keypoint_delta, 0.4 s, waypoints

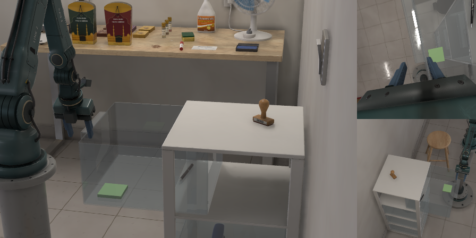R -306 654 1588, 7 94 34, 98 0 -19, 53. Camera 849, 0 36 93, 100 1 0

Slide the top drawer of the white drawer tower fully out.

R448500510504499499495500501
